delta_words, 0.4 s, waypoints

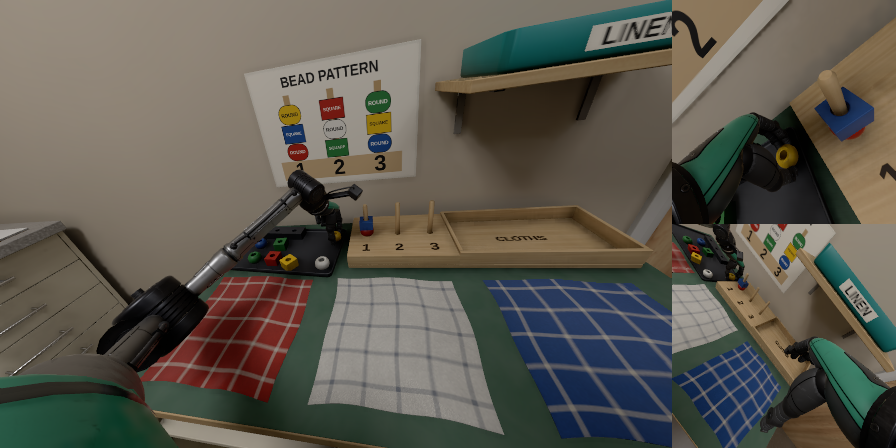R 365 116 149, 4 100 8, -20 -7 98, 96, tips 15 -12 123, 21 106 124, 4 106 125, -13 107 122, -28 104 102. L -54 357 550, -1 100 0, -18 -1 -98, 30, tips 15 -23 124, 24 -68 125, 6 -68 125, -10 -41 57, -22 -41 52. Base. Head 32 17. Camera 381, -7 50 86, 99 14 0

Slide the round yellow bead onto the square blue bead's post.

R right 0 L right 3 up 48 near 1 ccw 1 close 14t500491498i500504499m500504499r499499499l500499499 B500500500
